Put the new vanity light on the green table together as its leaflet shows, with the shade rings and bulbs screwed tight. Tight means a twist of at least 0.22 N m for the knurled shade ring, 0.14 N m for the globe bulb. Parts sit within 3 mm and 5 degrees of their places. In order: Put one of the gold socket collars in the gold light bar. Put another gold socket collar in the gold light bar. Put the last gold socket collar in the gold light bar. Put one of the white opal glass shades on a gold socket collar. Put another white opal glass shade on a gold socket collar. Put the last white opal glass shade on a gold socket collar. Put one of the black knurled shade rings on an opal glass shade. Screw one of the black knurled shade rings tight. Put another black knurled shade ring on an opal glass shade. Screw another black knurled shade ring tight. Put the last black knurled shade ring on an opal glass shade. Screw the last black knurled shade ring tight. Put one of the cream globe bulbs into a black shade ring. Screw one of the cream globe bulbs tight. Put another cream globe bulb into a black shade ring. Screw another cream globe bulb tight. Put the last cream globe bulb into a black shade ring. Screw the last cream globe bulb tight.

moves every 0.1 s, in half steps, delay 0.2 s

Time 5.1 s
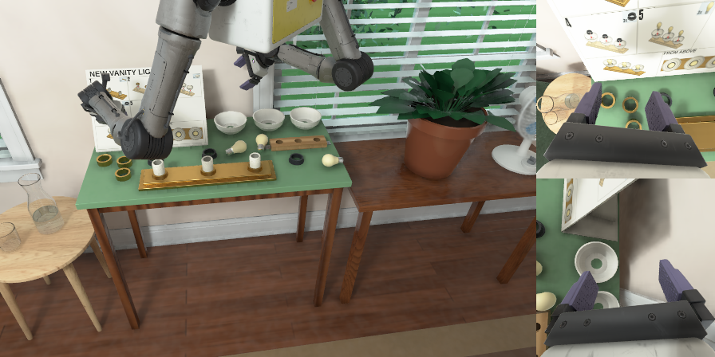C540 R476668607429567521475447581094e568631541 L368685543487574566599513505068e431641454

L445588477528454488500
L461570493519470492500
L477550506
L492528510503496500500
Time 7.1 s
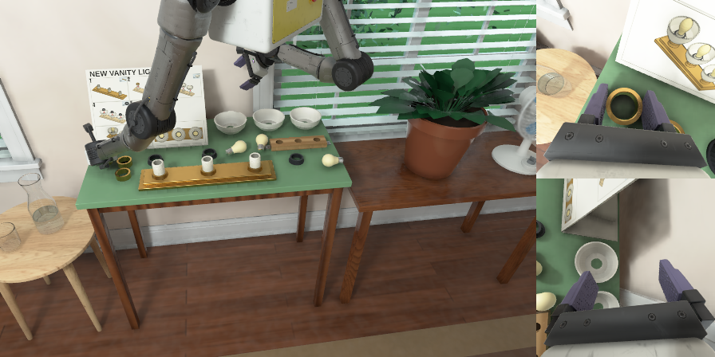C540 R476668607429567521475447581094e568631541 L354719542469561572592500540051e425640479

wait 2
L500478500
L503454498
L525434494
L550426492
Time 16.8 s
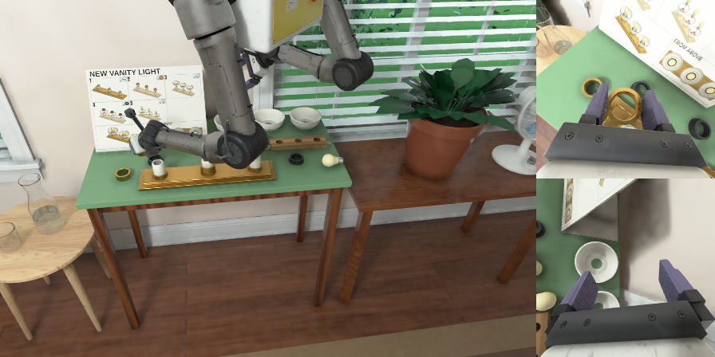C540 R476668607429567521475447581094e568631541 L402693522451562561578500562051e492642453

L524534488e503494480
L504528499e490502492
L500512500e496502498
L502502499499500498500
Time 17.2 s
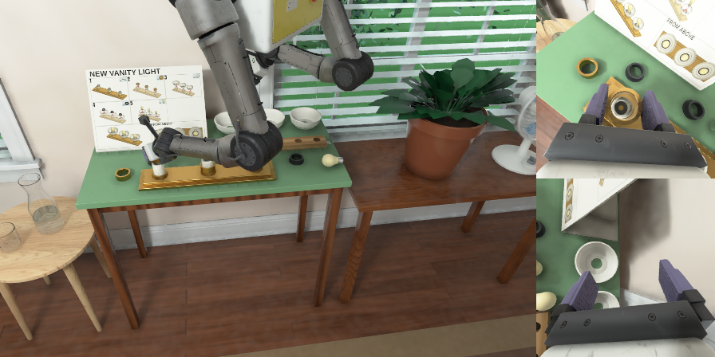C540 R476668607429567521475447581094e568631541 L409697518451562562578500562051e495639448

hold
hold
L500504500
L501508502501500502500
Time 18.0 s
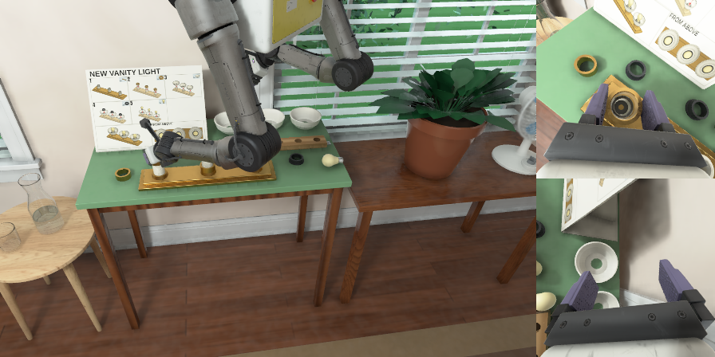C540 R476668607429567521475447581094e568631541 L409700518451562562578500562051e494640448

L500534500
L499540498
L499538498
L500532500
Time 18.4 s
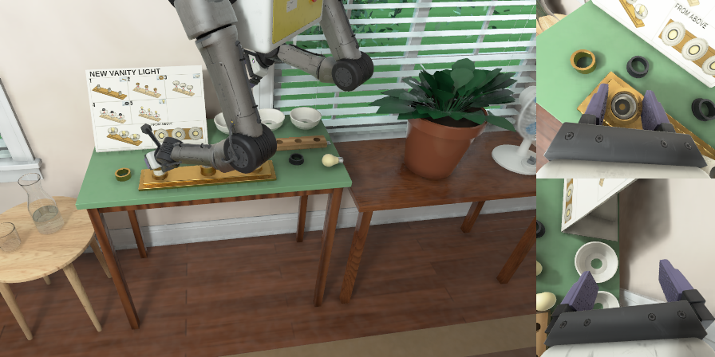C540 R476668607429567521475447581094e568631541 L409706518451562562578500562051e491641447

L500518500
hold
L500500500
hold
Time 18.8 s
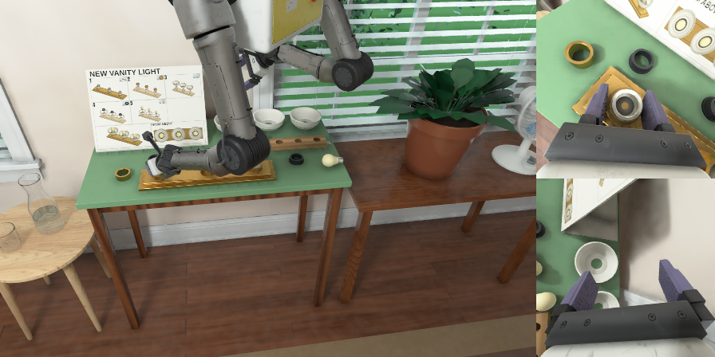C540 R476668607429567521475447581094e568631541 L409711518451562562578500562051e488641447

L500500500500500500513
hold
hold
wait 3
L500496500
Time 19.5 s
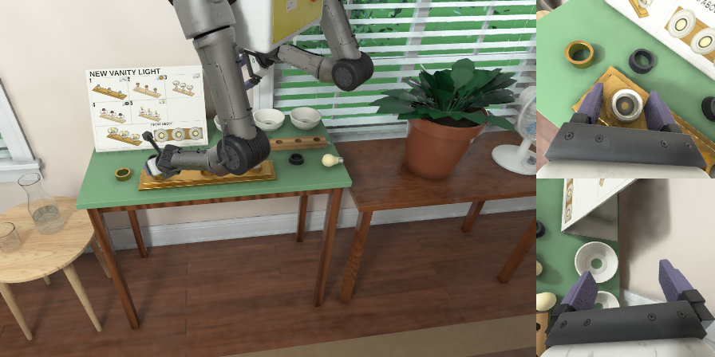C540 R476668607429567521475447581094e568631541 L409711518451562562578500562064e488641447

L504478495
L506456491500500500504e530488494
L500428486e537486494
L477412484497500500500e527490496
L435432492
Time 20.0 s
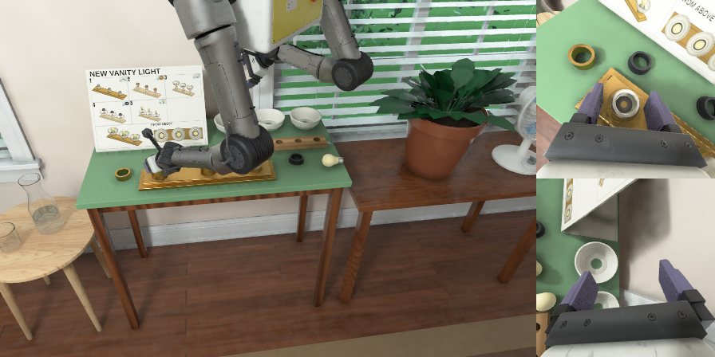C540 R476668607429567521475447581094e568631541 L410704517451562562578500562064e493639446

L396466502499500498500
L379496509499500498500
L386516509
L418540509
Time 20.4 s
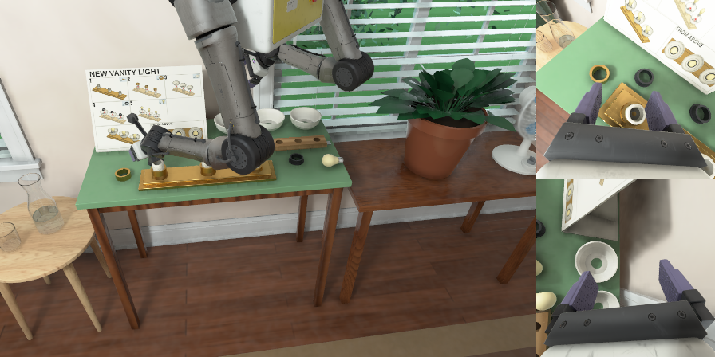C540 R476668607429567521475447581094e568631541 L395693516452563561579500562068e482643449

L447554508499498498500
L474558508e456506511
L490550507e469502505
L497530502498500501500
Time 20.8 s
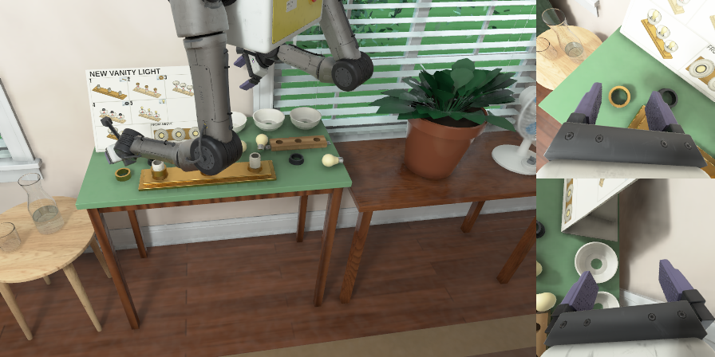C540 R476668607429567521475447581094e568631541 L379701518452564560578500562068e468646452

hold
hold
L502500499
hold
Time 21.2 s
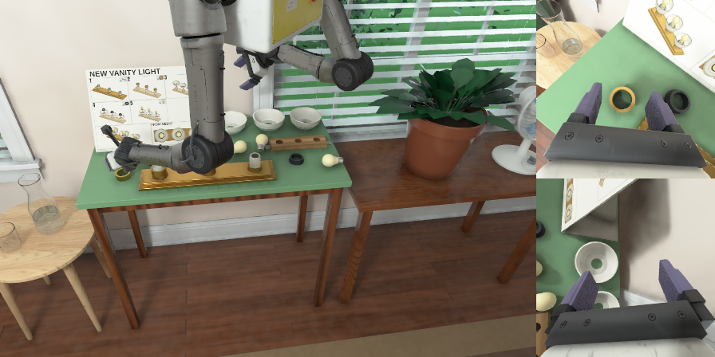C540 R476668607429567521475447581094e568631541 L378707519452564560578500562068e466646453

hold
L494516509
L487532516
L485540518502500499500
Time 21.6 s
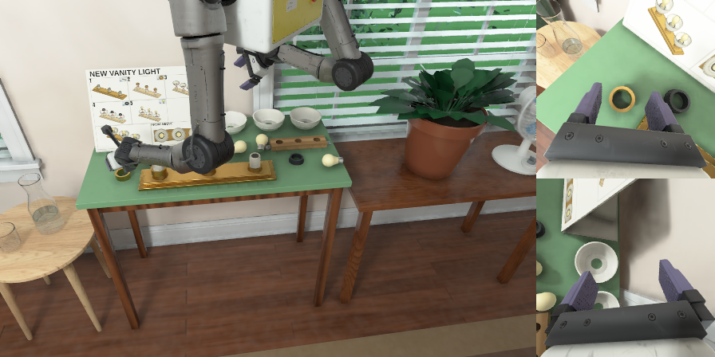C540 R476668607429567521475447581094e568631541 L378707519452564560578500562068e465646453

L490542510
L497542502
L500536500500502500473
L500522500
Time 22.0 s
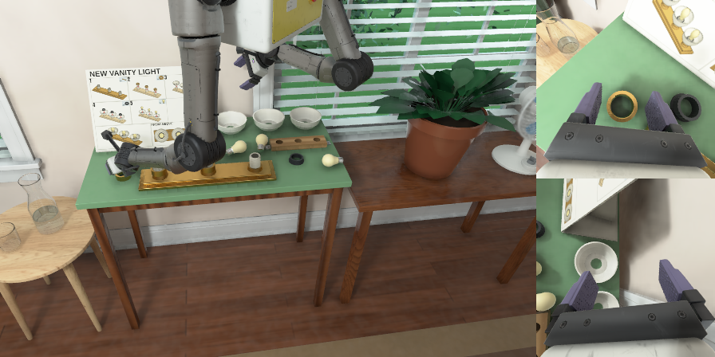C540 R476668607429567521475447581094e568631541 L376716522452564560578499562068e458647456

hold
hold
hold
hold
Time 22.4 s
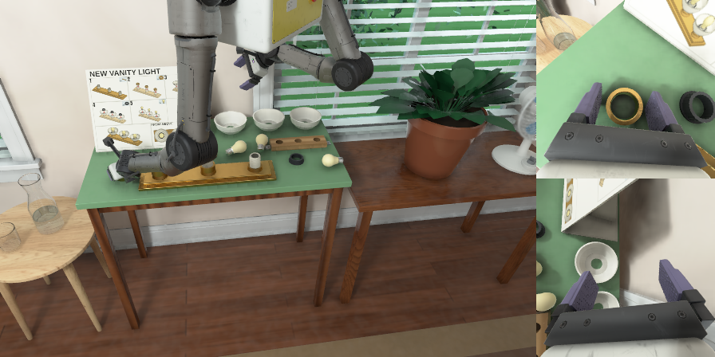C540 R476668607429567521475447581094e568631541 L376719522453564561579500562064e455646455

hold
hold
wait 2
L500484500
L500466500
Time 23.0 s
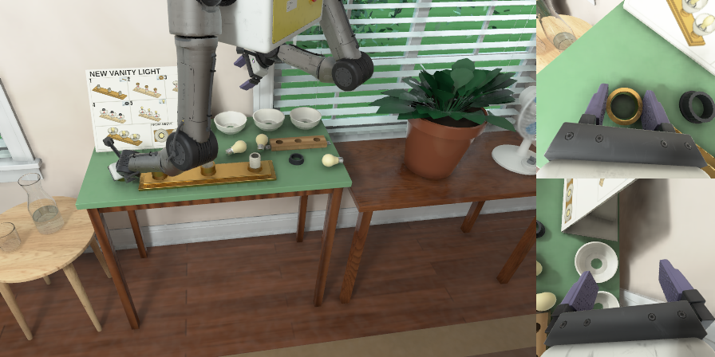C540 R476668607429567521475447581094e568631541 L376719522453564561579499562051e455646455

L500446500
L500430500
L500422500e538500498
L500426500e529500497
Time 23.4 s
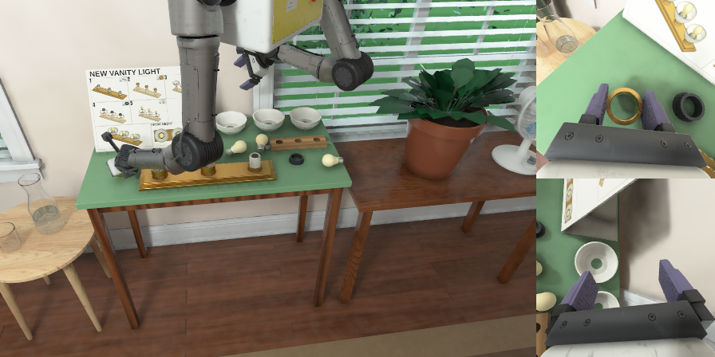C540 R476668607429567521475447581094e568631541 L376711522453564561579499562051e462647455

L499442498e519500496
L498458501e512500499
L500480500e506498501
L501494502e503498500
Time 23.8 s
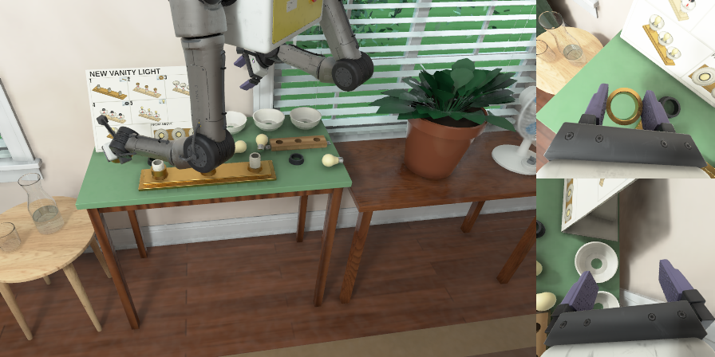C540 R476668607429567521475447581094e568631541 L376697521453564560579500562051e467647455

hold
hold
B499499499
B494495493
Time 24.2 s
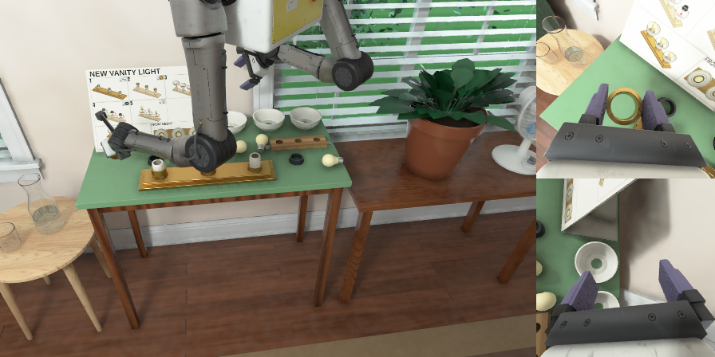C540 R476668607429567521475447581094e568631541 L376696522453564561579499562051e467647455

B485488482
B474478468
B464469456
L507502503500498500500 B458462447
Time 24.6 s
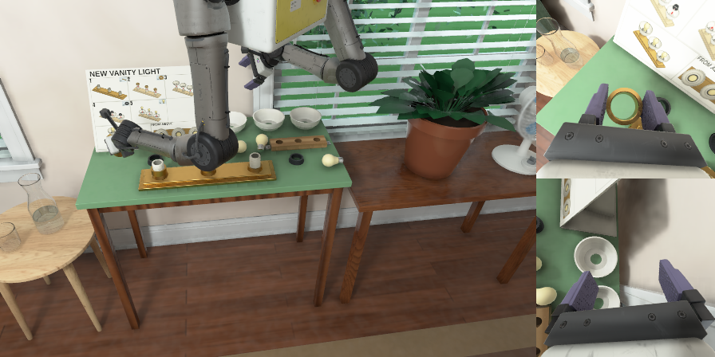C540 R487668609430567525479447582094e576631539 L383695528456564563582500558051e471647458

B456456442
B457453440
B460454443
B467458449
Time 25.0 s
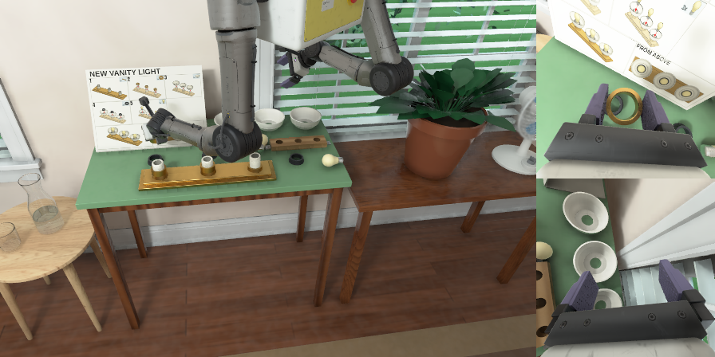C540 R528668615435567536492447585094e604631531 L412696553466564569589500545051e487647469

B475464458
B483474469
B491486483
hold
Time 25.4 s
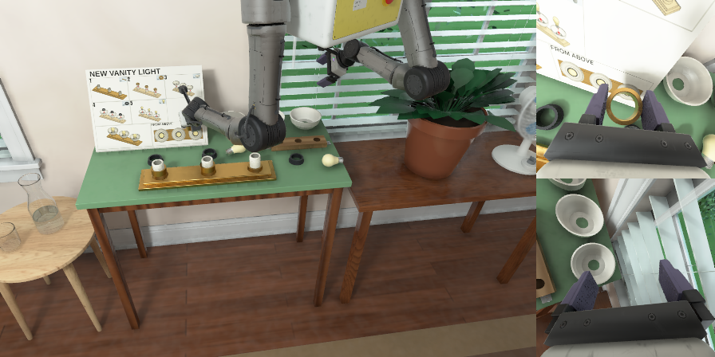C540 R559668618440567544503447585094e624631525 L437696571475564573594500533051e500647478

hold
hold
hold
hold
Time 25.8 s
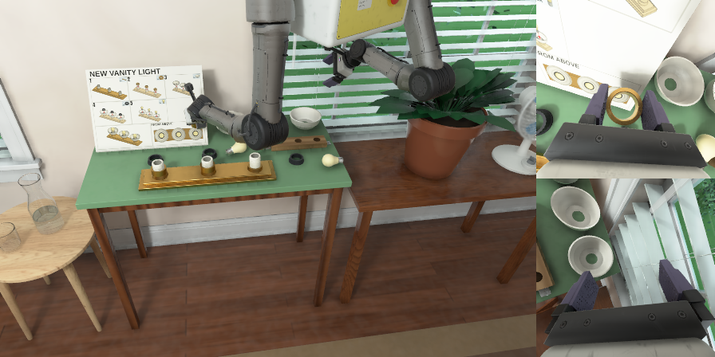C540 R560668618440567544504447585094e625631525 L437695572475564573595500532051e501647478

hold
hold
L518498487
L538496471500498500500
L566494451500496500500
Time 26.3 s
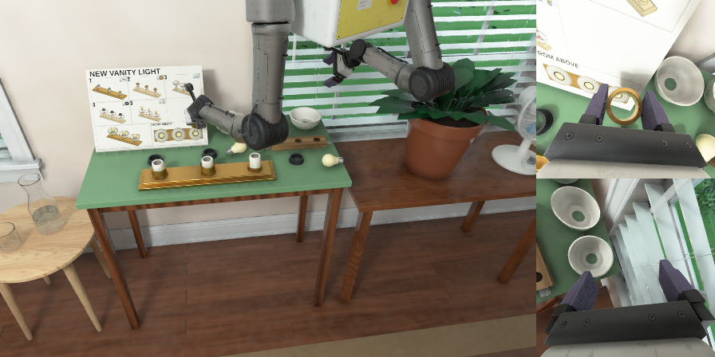C540 R561668618440567544504447585094e625631525 L437696572475564573595500532051e502647478

L586492437500496500500
L599490428500496500500e593466430
L601488424500496500500
L601488424500496500500
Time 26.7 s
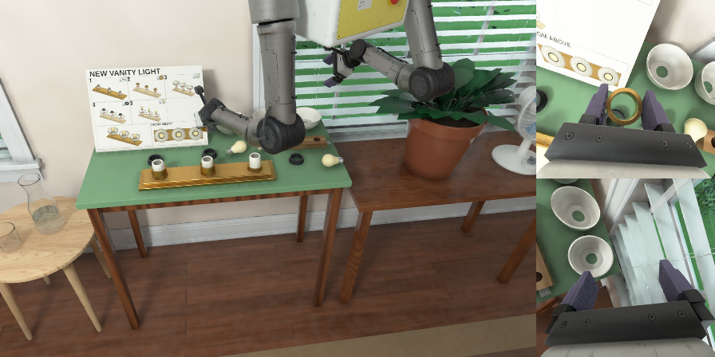C540 R561668618440567544504447585094e625631525 L452694561474564572594500534051e519642466

L602490426502496499500
L604490425502496499500
L601492424500496500500e569428432
L589504432500496500500e548436439
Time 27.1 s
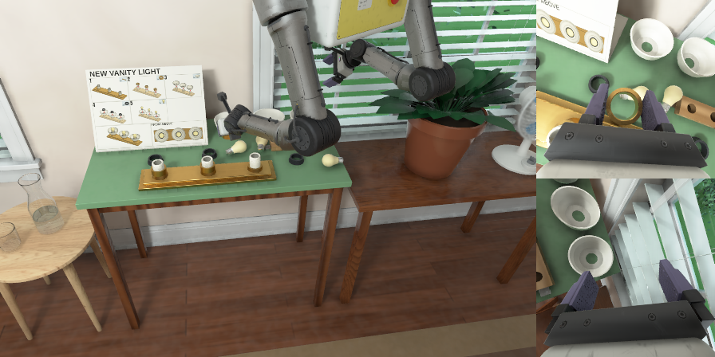C540 R561668618440567544504447585094e625631525 L473692545472564571593500537051e538630452

L573518447e523452452
L544532469500498500500e498480472
L518540487e483502490
L502530499e483510500
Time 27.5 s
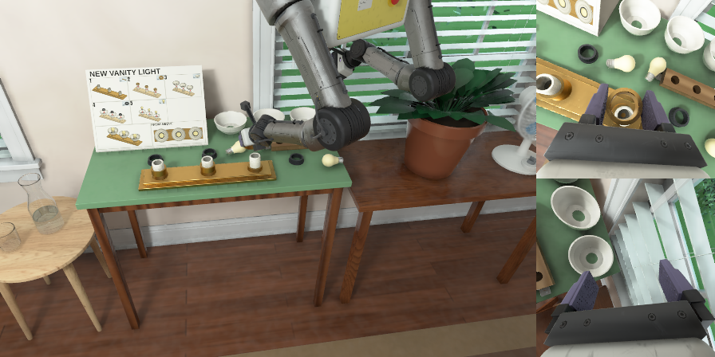C540 R561668618440567544504447585094e625631525 L491693532470564571592500539051e544620442

Le493504500
hold
hold
L500502500
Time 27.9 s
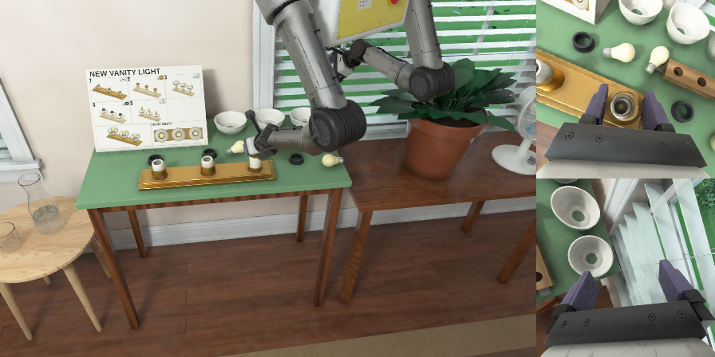C540 R561668618440567544504447585094e625631525 L492698531470564570592500540051e542621442

L500506500502500499500
L500510500
L500512500
L500516500
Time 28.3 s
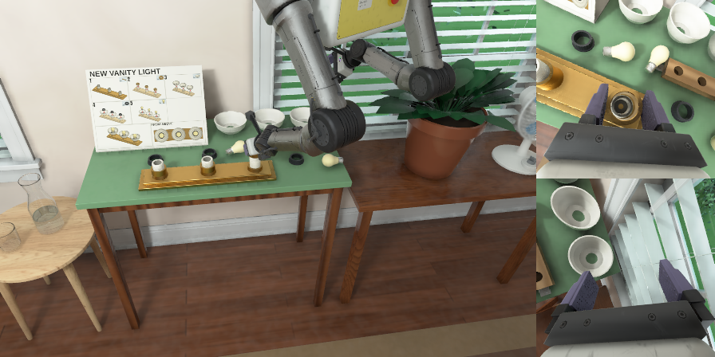C540 R561668618440567544504447585094e625631525 L492699531470564571592499540051e540622442

L500524500
L499534498
L500540500
L500538500
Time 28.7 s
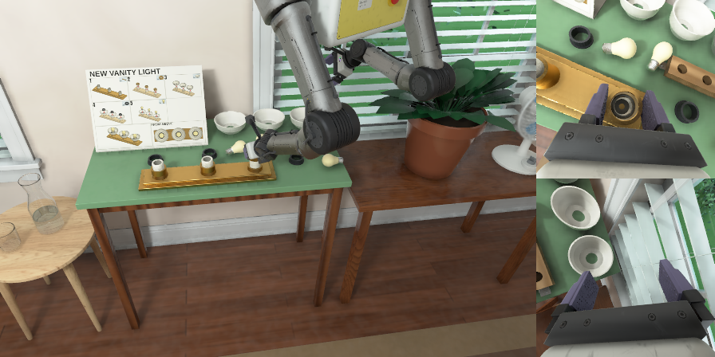C540 R561668618440567544504447585094e625631525 L492704531470564571592499540051e537624443

L500532500
L500518500
L500506500
hold
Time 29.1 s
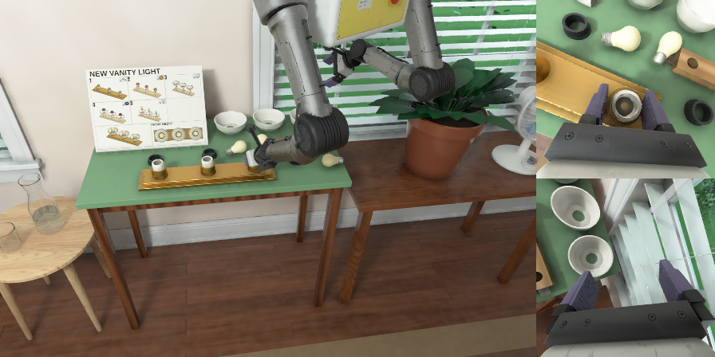C540 R561668618440567544504447585094e625631525 L491711531470564571592499540051e532627444

hold
L500500500500500500513
hold
hold
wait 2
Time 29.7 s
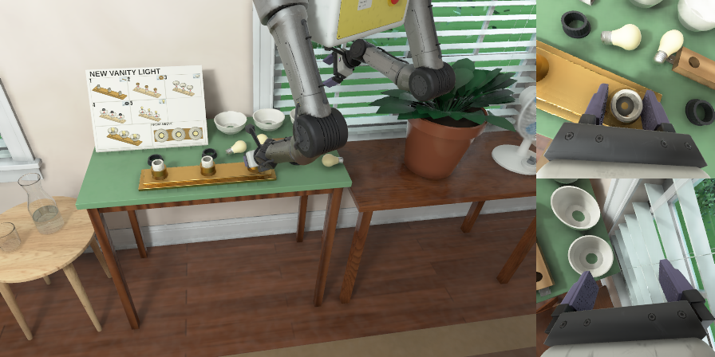C540 R561668618440567544504447585094e625631525 L491711531470564571592499540052e532627444

hold
L500496500
L502478496
L506454491
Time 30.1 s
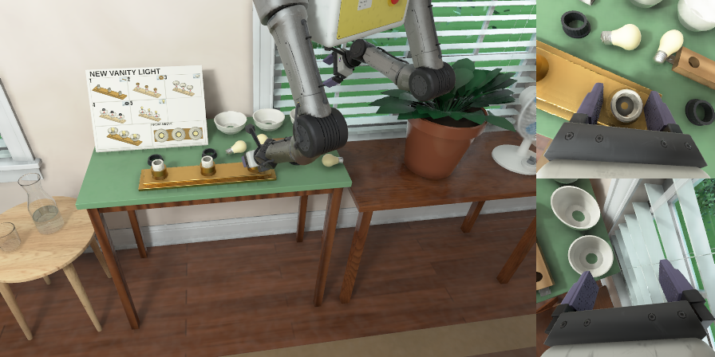C540 R561668618440567544504447585094e625631525 L492711531470564571592499540064e533627444

L512424489497504502500
L520404498492512503468
L542416532482534505500
L560446568470556506500e534506535
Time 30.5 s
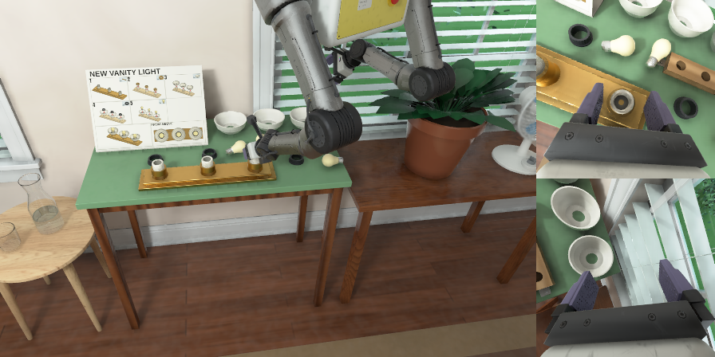C540 R561668618440567544504447585094e625631525 L494696530472566570593501536064e543619441

L569474595469572507500
L571492601472578505500
L574502602480584502500
L577502602486586500500
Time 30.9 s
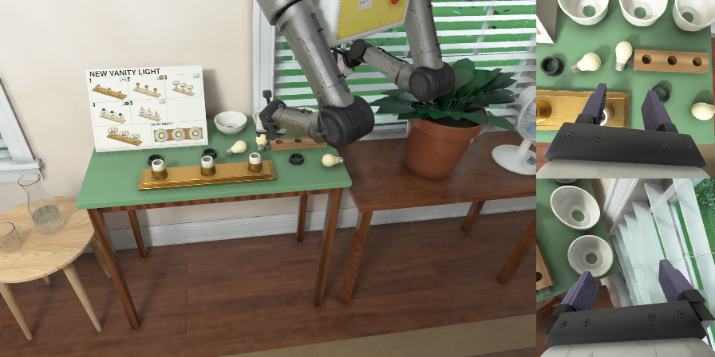C540 R561668618440567544504447585094e625631525 L508689546500579562599509490047e544625450

L575500604496586498500e393580577
L574500602503586493500
L573500600509586489500
L576498601517584486500
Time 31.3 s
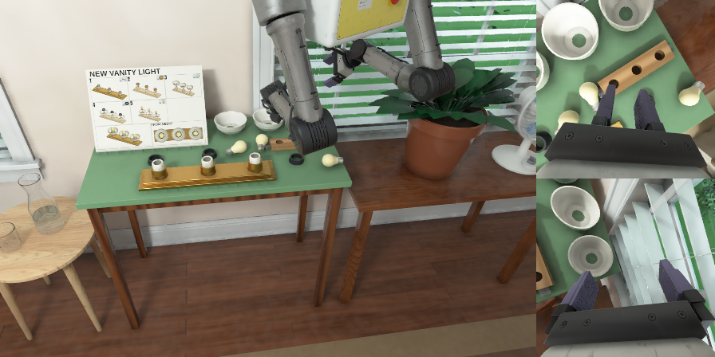C540 R561668618440567544504447585094e625631525 L524689567534581547575507434032e525641466

L575500599525580483500
L570506593529574479500
L554524574526554482500
L541544552518534487500
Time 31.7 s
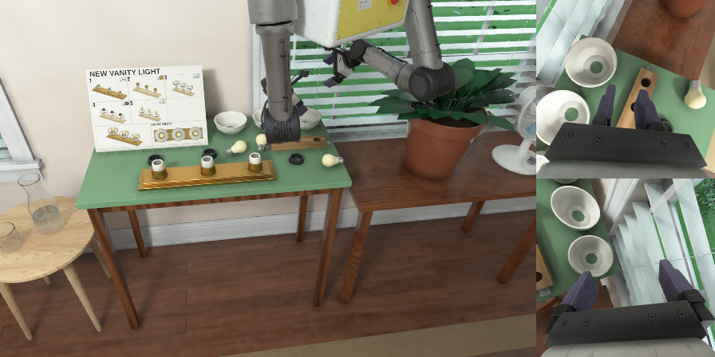C540 R561668618440567544504447585094e625631525 L539689587565570530529514405032e510648492

L528554527510516493500
L515550511505506497500
L504532502
hold
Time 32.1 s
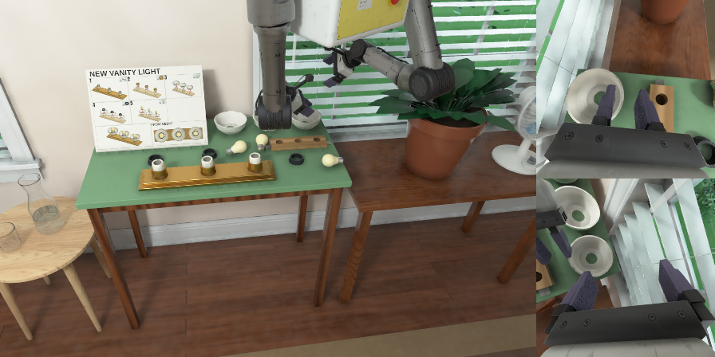C540 R561668618440567544504447585094e625631525 L546699595574563525515521403032e508648504

hold
hold
L512516506498500501500
L519532513
L521542517
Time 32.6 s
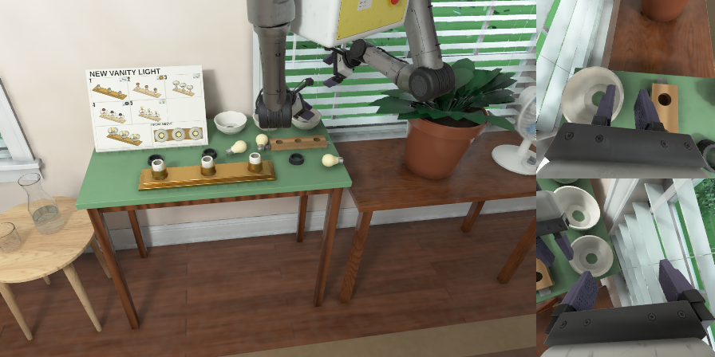C540 R561668618440567544504447585094e625631525 L546700595574563525515521403032e509647506

L512546514
L504544509
L500538507498500501468
L499522506
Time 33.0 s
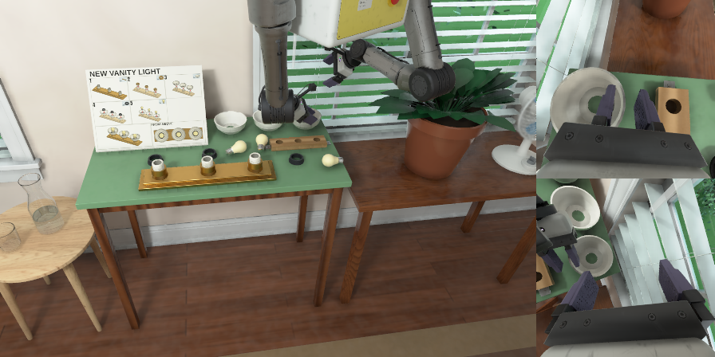C540 R561668618440567544504447585094e625631525 L550709598574563525515521403032e510646513

hold
L499500498500500500500
hold
hold
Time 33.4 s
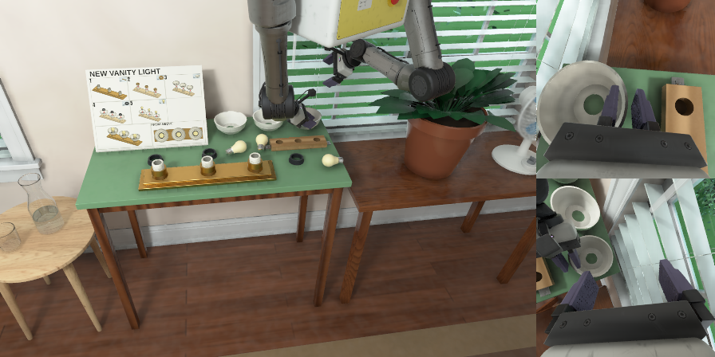C540 R561668618440567544504447585094e625631525 L549713598573563524514520403014e510646515

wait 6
L498502501
hold
hold
hold
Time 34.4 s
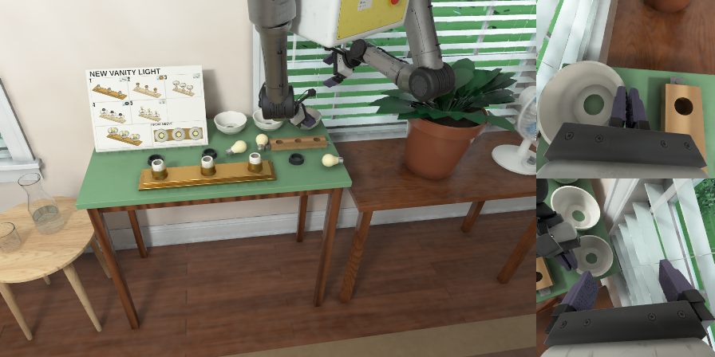C540 R561668618440567544504447585094e625631525 L549713598573563524514520403006e510646515

L498480501
L497454500
L495422496500498500500
L484406492497494502500
L456412475490484507500
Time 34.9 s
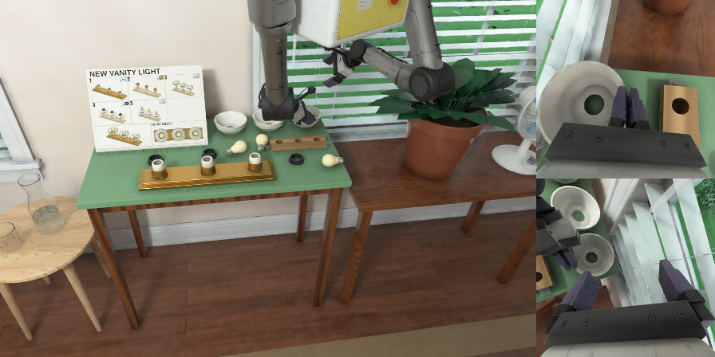C540 R561668618440567544504447585094e625631525 L549707598573564524515520403006e510647510

L423436456485472513500
L399466439483462517500
L391486435481458518500
L388496434483454517500
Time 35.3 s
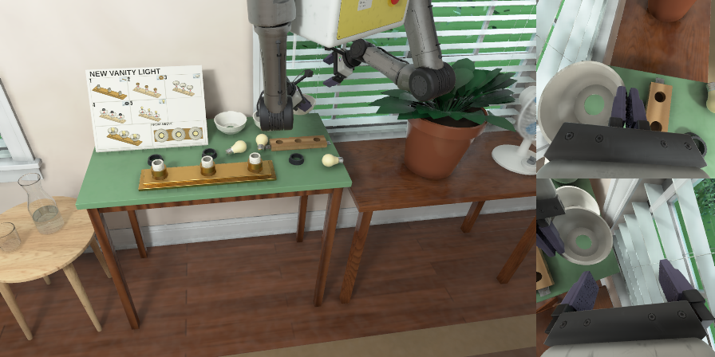C540 R561668618440567544504447585094e625631525 L538691592564571529528514405006e508648495

L388496434484454516500e490492419
L387496433489452515500e492488423
L385496434492450516500e500484427
L385496434493450515500
